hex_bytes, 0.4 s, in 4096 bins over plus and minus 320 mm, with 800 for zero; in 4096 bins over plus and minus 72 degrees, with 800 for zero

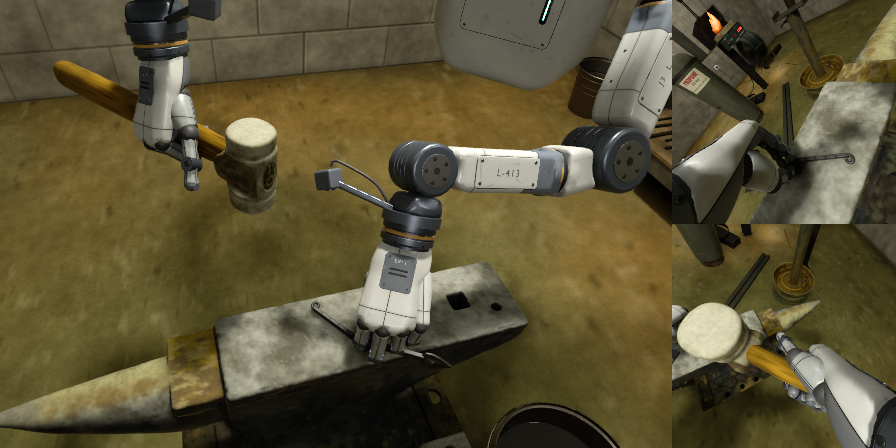R -130 393 489, 50 85 18, -50 45 -74, 0, tips 64 97 78, 21 32 76, 5 29 63, -12 29 57, -27 33 62. L 77 525 319, 1 100 0, 24 0 97, 1, tips 15 -38 124, 24 -53 125, 6 -54 125, -9 -40 63, -21 -39 57. Camera 539, 4 71 70, 100 -6 0

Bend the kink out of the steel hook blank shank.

800800800800800800FFF8008008008008008008008008008008008008008008008017FF7D5800800800FFF8007F87FF7FE8098038008008007FA8017EE7FD7FF7F5
